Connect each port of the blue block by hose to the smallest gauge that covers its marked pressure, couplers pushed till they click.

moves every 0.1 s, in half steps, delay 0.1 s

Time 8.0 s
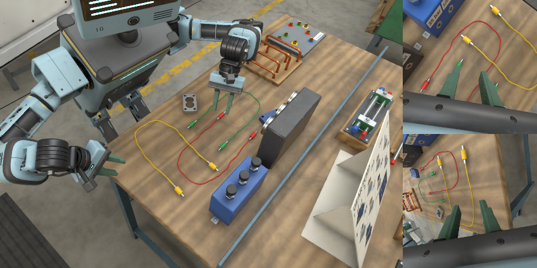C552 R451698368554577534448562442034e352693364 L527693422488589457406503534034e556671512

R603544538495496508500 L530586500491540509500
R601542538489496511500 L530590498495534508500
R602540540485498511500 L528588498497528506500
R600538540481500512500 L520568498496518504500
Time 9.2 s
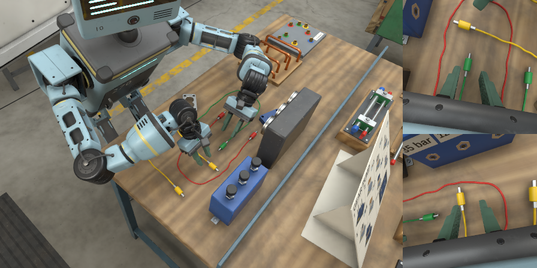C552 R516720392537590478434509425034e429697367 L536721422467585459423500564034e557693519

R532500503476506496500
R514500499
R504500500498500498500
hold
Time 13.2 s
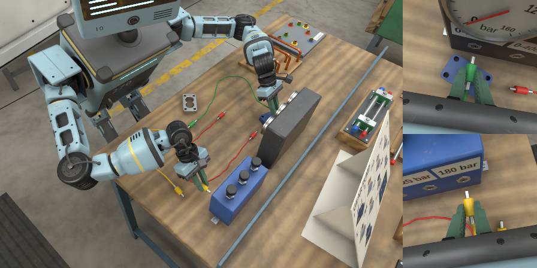C552 R514724367540585466435500424016e420696362 L589724454540585465436499424016e556688549

R515502489 L515506487
R515502487 L515504487500500498500
R513500487 L513500489
R511498489 L513500489
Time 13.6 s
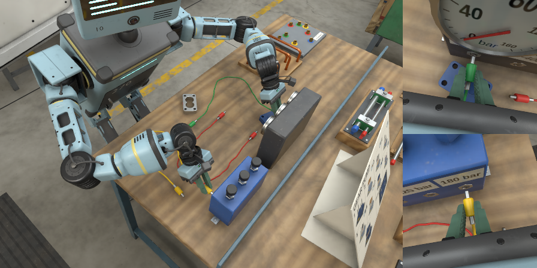C552 R517725365540585466435500424016e422695363 L592725452541585466436500423016e557689546

R511500491 L515498489
R511502491 L515500487
R513500485498500498500 L521498484498498498500
R515500483 L525498482496498498500
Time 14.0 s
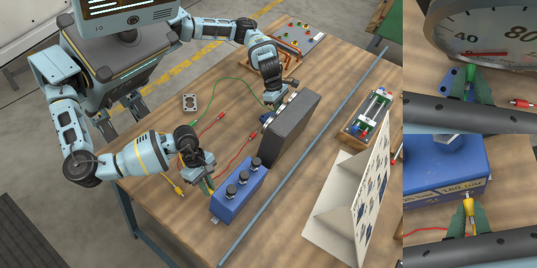C552 R519725363540585466435500424016e424695363 L594725450540585466436500423016e557689543

R518500476498502496500 L526496480
R520498472 L528496480494498495500
R521498468498504494500
R521498466 L527496482
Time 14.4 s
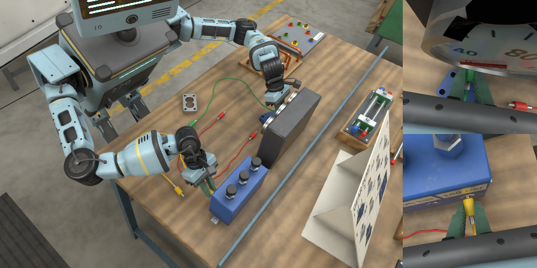C552 R520725362539586467435501424016e425695364 L595725449539585466436499423016e558690541

hold
L525496484e502490496
L511498491498500494500
R516498473 L500502500500500496500
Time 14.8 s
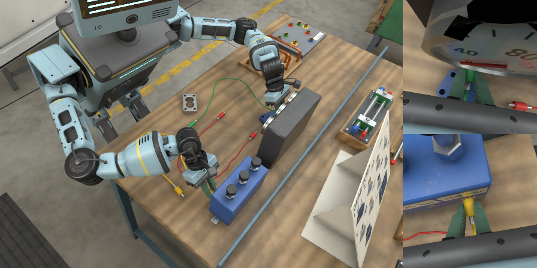C552 R520725362540586467435501424016e425695364 L595725449539585466436499423016e558689541

R507500485494502497500 L498502500
R500500498494500498500
R498500502
R498500502498500498500
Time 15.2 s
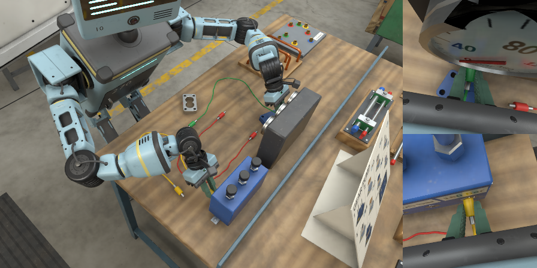C552 R520725362540585466435500424016e425695364 L595725449541585466436500423016e558689543

hold
hold
R498498504500498500528
R499492508
R500478520500490498500e498486496
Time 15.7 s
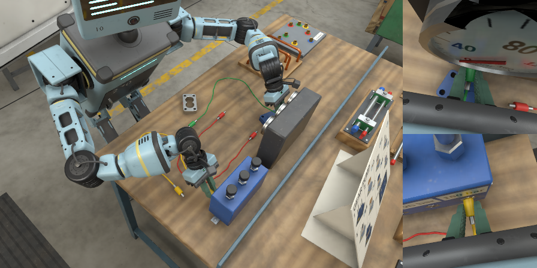C552 R520725362541585465436500423027e424695364 L595725449541585466436500423016e558689543

R505466534500478498500
R514460553498466496500
R526458570498456496500
R537464581498450496500
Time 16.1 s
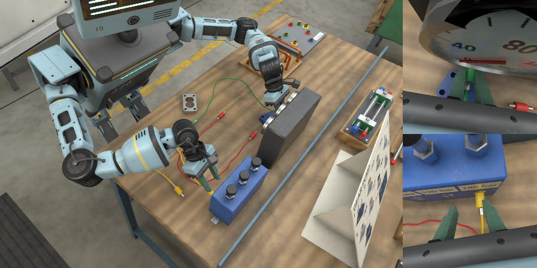C552 R522718369547583471448500415044e424693363 L595725449541585466436500423016e558689543

R545472589500450496500e533486515
R550480592500452498500
R552486594500452500500
R554496594500452502500
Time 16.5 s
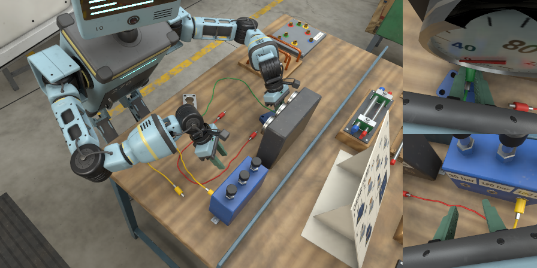C552 R531712388557582490483500401044e431690367 L595725449541584466436500423016e558688543

R556502592500454502500
R557506588500454502500
R557508586500454504500e558492551
R555514586500456504500e559490557
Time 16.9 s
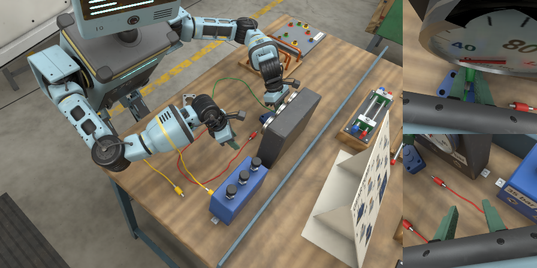C552 R542712409555583510519500402044e444690376 L595725449541584466436500423016e558689543

R555518582500458502500
R552524576498460500500
R546530568498464500500
R534526551498476500500
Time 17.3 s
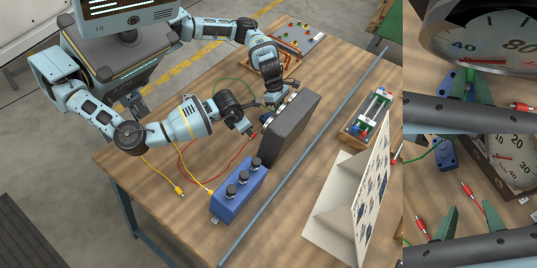C552 R554716427547584527549500413044e457689390 L595725449541584466436500423016e558689543

R521518530500486500500
R509510513500494500500
hold
hold
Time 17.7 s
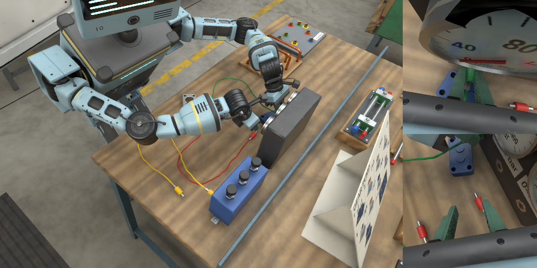C552 R559720435542585532560501420044e462689399 L595725449541584466436500423016e558689543

hold
R502508496
R505518494500502500500
R509532493500504500500
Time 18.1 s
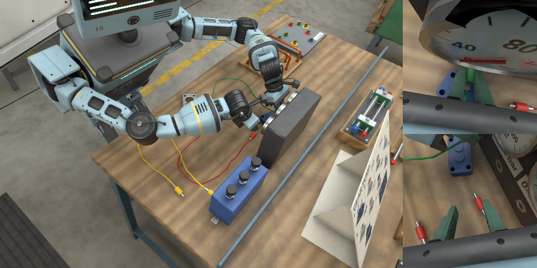C552 R560722435542585532560500420044e462690399 L595725449541584466436500423016e558689543

R513544493
R511550493500502500500
R506548496
R504536498
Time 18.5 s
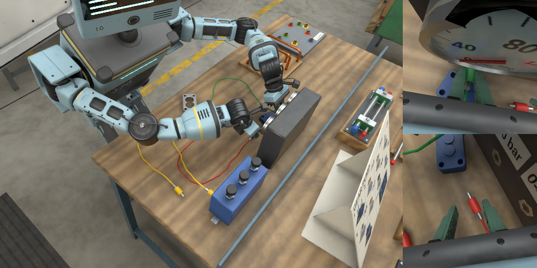C552 R562731433543585531558501419044e463694402 L595725449541584466436500423016e558689543

R502522498498502500460
R500512500500502500460
R500504500500500500463
hold
